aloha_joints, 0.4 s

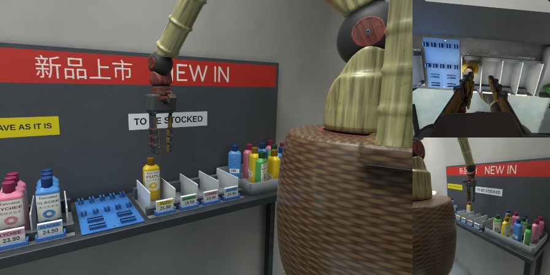R joints 0 24 35 82 0 38 18, 636 3 187, 1 0 -100, -31 -95 0, 38. Torso joints 417. Base. Camera -35 662 368, 58 -80 -16, -81 -59 0
[-0.002, 0.423, 0.613, 1.427, -0.003, 0.667, 0.315, 0.29, 0.417, 0.000, 0.000, 0.000]

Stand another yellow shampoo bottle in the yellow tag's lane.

[0.142, 0.315, 0.660, 1.555, -0.012, 0.607, -0.104, 0.29, 0.417, 0.000, 0.000, 0.000]
